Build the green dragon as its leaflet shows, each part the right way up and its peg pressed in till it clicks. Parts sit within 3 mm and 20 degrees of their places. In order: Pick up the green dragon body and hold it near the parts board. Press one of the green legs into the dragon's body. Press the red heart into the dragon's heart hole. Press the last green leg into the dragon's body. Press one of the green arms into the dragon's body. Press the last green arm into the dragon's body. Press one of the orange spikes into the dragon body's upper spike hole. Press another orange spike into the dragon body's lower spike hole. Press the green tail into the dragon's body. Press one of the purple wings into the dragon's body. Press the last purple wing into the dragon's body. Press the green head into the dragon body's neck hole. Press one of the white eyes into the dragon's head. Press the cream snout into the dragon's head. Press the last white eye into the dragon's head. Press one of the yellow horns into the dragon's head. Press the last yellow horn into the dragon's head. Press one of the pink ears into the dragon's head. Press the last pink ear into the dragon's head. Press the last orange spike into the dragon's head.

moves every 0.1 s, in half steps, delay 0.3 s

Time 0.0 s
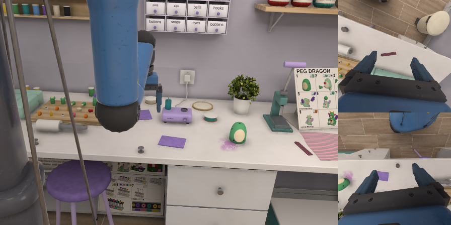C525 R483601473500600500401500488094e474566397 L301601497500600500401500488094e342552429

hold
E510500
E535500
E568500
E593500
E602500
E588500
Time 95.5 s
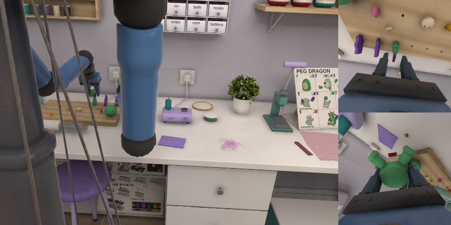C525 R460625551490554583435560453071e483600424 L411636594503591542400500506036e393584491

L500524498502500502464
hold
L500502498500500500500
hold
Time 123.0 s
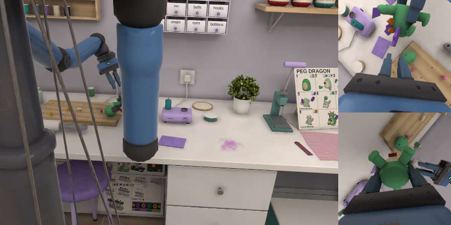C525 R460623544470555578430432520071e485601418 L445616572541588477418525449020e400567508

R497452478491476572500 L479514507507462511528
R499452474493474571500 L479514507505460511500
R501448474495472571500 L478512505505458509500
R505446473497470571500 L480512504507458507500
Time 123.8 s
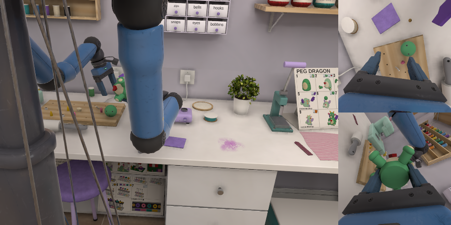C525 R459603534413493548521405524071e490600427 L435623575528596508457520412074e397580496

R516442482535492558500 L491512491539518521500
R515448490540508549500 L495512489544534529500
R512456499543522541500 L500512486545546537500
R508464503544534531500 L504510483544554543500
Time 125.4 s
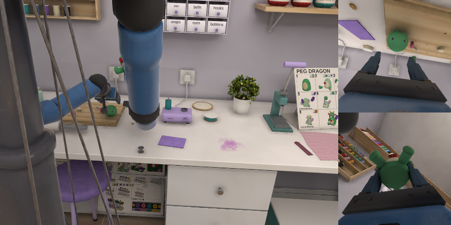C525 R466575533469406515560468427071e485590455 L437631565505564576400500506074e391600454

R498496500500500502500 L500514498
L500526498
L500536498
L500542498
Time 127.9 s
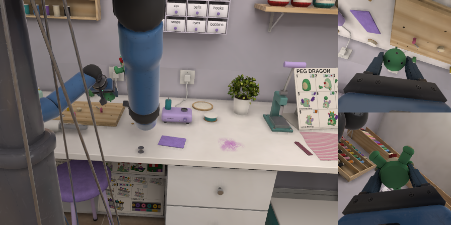C525 R466575533469406515561468427071e485590455 L437619563515567573402517505059e389600453

L509392477498518484500
L513392474500520486500
L516392470504524487500
L522392465507528489500
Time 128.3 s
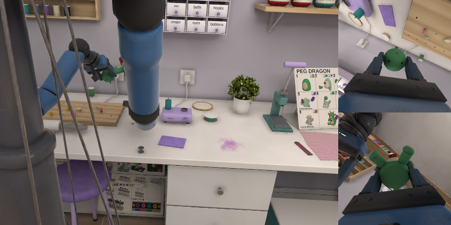C525 R466575533469406515561468427071e485590455 L438595558533567567407533513059e390599458

L535392459511534493500
L549394454514542496500
L561406452516548500500
L567424453518546502500
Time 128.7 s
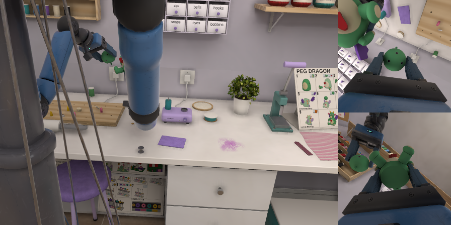C525 R466575533469406515561468427071e485590455 L441572552551561561414541530059e392596467

L558458463514536500500
L543488472508524499500
L524504485504512500500
L509510493
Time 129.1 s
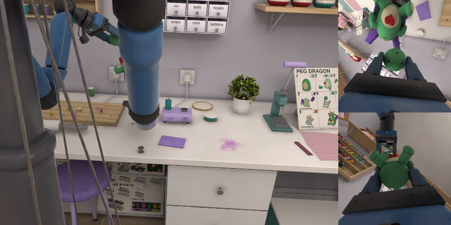C525 R466575533469406515561468427071e485590455 L454552542569554548430536561059e398590479

L502508498
hold
hold
hold
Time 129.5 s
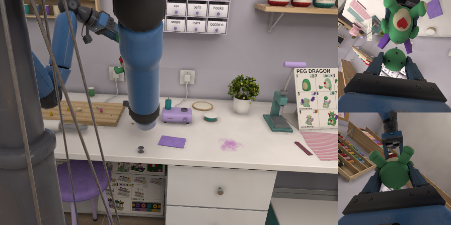C525 R466575533469406515561468427071e485590455 L460551538574553542437533570059e400591478

L501506496
L503512496
L503514496
L501514496
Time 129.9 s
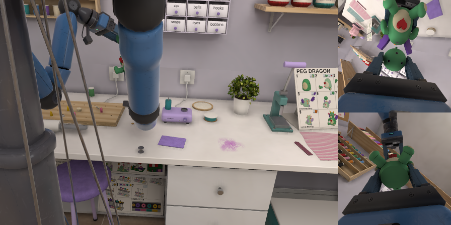C525 R466575533469406515561468427071e485590455 L460552538574553542437533570059e400591478

L501512496
L503510496
L504506498500500500500
R498494500502500500500 L502504498
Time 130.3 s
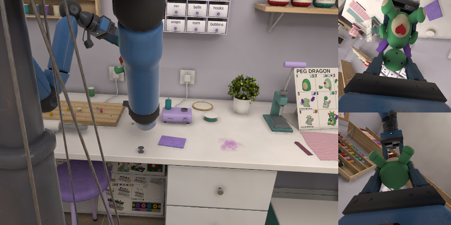C525 R466575533469406515561468427071e485590455 L461555537574552542437533570059e399592475

R498492500
hold
hold
L502508498
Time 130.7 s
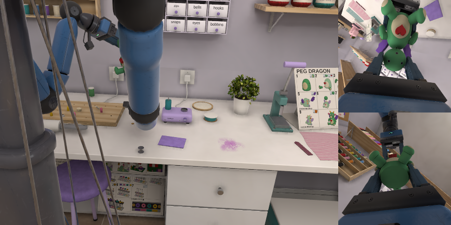C525 R466576533469406515560469427071e485590455 L461556537574552542437533570059e398593474

L503512496
L505518495
L507520495
L507522495
L507524495
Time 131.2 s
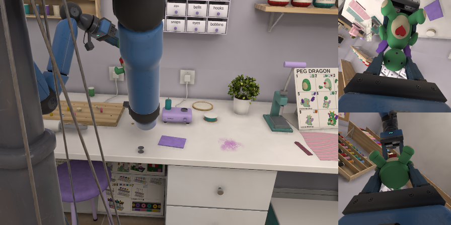C525 R466576533469406515560468427071e485590455 L461557537574551543437533570059e398593473

hold
L503516496
hold
hold
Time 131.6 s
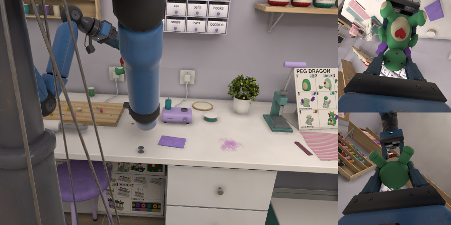C525 R467577532469406515560468427071e485590455 L462559537575551543437533570059e397595470

L502504498498500502500
R496486502502500500510 L498496500500500502500
R496488502500500500504 L498496500
R496492500500500500500 L500500500
hold
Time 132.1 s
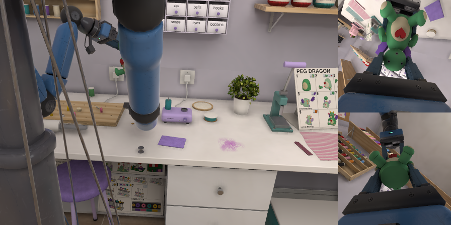C525 R466577532469406515560468427071e485590455 L462559536575550544437533570059e397595470

L500500498
L500494498
L496486500
L492474501500500498500
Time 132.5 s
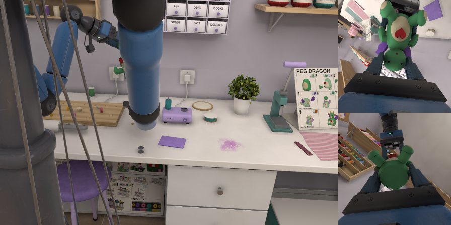C525 R466576533469406514561469427076e485590455 L461558537574551544436532570059e397594471

R500500500 L488464503
R500504500500502496500 L485464506
R500510502499508490500 L481470508502500502500
R499522508499518478500 L473490511503498508500
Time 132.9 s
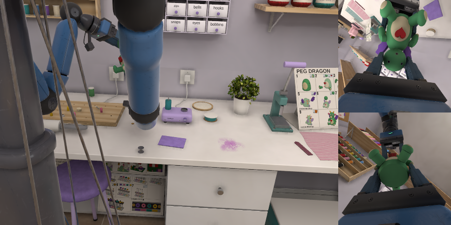C525 R466575533469406514560469427075e485590455 L461556537574551543437533570059e398593473

R500536514500526466500 L464512517503496512500
R498542518502530453500 L458540521504494514500
R496544517507528447500 L455558526504492516500
R496536513511520446500 L457568529502488516500
